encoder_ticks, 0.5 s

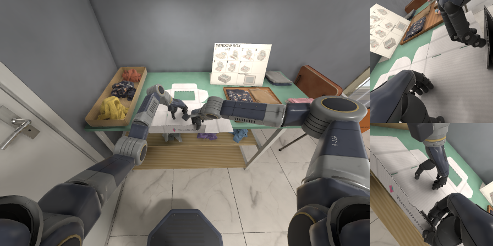R joints 29 90 -104 90 61 -53 56, 549 -61 62, -5 -2 -100, 95 32 -5, 14, tips 15 30 124, 21 59 125, 4 59 125, -12 55 122, -28 58 109. L joints -5 61 -7 34 36 -71 -55, 673 35 16, 1 0 -100, -50 87 0, 60, tips 15 -12 124, 21 -86 125, 4 -87 125, -13 -88 122, -27 -89 109. Torso joints 507. Base. Head 0 49. Camera 111 -1 585, 66 0 -75, 0 -100 0
2377,3066,863,3076,2738,1443,2683,14,15,30,124,21,59,125,4,59,125,-12,55,122,-28,58,109,1990,2740,1965,2430,2455,1242,1421,60,15,-12,124,21,-86,125,4,-87,125,-13,-88,122,-27,-89,109,507,0,0,2048,2049,2601

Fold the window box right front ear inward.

2376,3066,863,3075,2739,1443,2681,0,15,36,123,21,53,124,4,54,125,-12,51,122,-28,54,109,1992,2733,1966,2427,2456,1245,1415,65,15,-7,125,21,-87,125,4,-87,125,-13,-88,122,-28,-89,109,506,0,0,2048,2048,2602
